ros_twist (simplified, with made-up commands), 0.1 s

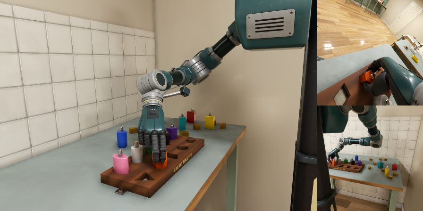R 290 200 57, 0 -1 -100, -50 87 -1, 31, tips 16 24 124, 24 69 125, 7 69 125, -10 43 56, -22 42 51. Base. Camera -20 734 316, 49 -85 -18, -87 -49 -3

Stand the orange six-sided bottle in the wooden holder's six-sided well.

twist: {linear: {x: 0.002, y: 0.002, z: 0.010}, angular: {x: 0.00, y: 0.00, z: 0.00}}
gripper: {position: 0.031}
thumb: {thumb_x: -0.004, thumb_y: -0.041, thumb_z: 0.010}
index: {index_x: 0.001, index_y: 0.022, index_z: 0.004}
middle: {middle_x: 0.004, middle_y: 0.020, middle_z: 0.005}
ring: {ring_x: 0.000, ring_y: 0.000, ring_z: 0.000}
little: {little_x: 0.000, little_y: 0.000, little_z: 0.000}
cmd_vel: {linear: {x: 0.000, y: 0.000}, angular: {z: 0.00}}
